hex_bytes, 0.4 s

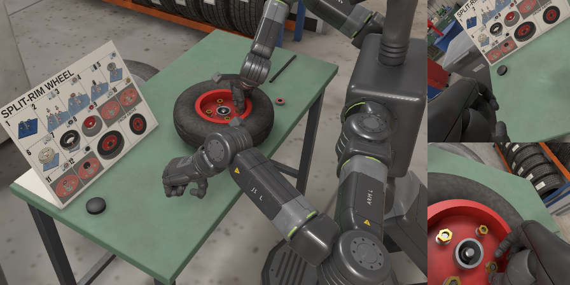R 72 858 1146, 0 100 -1, -23 1 97, 14, tips 10 24 125, 15 62 126, 6 44 74, -10 40 66, -21 39 60. L -65 770 697, -1 100 0, 92 1 -39, 9, tips 18 -30 106, 18 -65 108, 6 -43 74, -10 -40 66, -21 -39 59. Base. Camera 940, 0 66 75, 100 0 0

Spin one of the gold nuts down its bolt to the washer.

8206E8810800800800F3282381F7F28008008008008008008008008008008008007FE7EE808800800800E65800800800800800800800800800800800800800800800800800800
